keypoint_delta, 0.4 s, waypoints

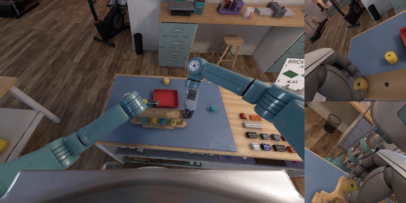R 168 531 294, -1 100 0, -28 0 -96, 19, tips 12 30 124, 23 65 125, 6 63 125. L -96 531 314, 0 100 0, 46 0 -89, 18, tips 13 -30 124, 23 -64 125, 6 -62 124. Base. Head 0 56. Camera 693, 0 83 56, 100 0 0

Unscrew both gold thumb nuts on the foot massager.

R501500498500500506505500494t501497500i500503500m500503500 L503500499507500497493500503t500505500i500499499m500499499 B500500500 E500500
